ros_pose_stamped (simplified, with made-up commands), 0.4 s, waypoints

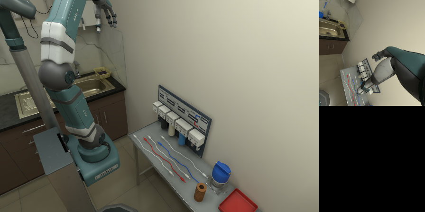R 276 170 1742, 0 0 -100, 82 57 0, 96, tips 15 -12 123, 21 106 124, 4 106 125. Base. Camera -71 -623 1933, 52 62 -59, 78 -63 3
pose: {position: {x: 0.2759, y: 0.1703, z: 1.7419}, orientation: {x: -0.465, y: -0.885, z: -0.001, w: 0.003}}
gripper: {position: 0.0960}
thumb: {thumb_x: 0.0150, thumb_y: -0.0120, thumb_z: 0.1231}
index: {index_x: 0.0212, index_y: 0.1056, index_z: 0.1243}
middle: {middle_x: 0.0040, middle_y: 0.1063, middle_z: 0.1253}
base: {forward: 0.0000, left: 0.0000, turn_left: 0.000}

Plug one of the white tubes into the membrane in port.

pose: {position: {x: 0.2756, y: 0.1700, z: 1.7426}, orientation: {x: -0.465, y: -0.885, z: -0.001, w: 0.002}}
gripper: {position: 0.0799}
index: {index_x: 0.0160, index_y: 0.1056, index_z: 0.1243}
middle: {middle_x: 0.0050, middle_y: 0.0515, middle_z: 0.1023}
